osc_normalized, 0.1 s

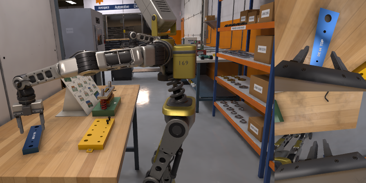R 337 -385 1083, 0 0 -100, 34 -94 0, 18. L 548 462 915, 0 -1 -100, -82 -57 1, 74. Base. Camera -141 1141 1283, 28 -93 -25, -96 -28 -4

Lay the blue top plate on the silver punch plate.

[0.000, 0.000, 0.000, 0.000, 0.000, 0.000, 0.66, 0.000, 0.000, 0.000, 0.000, 0.000, 0.000, -0.34, 0.000, 0.000, 0.000]
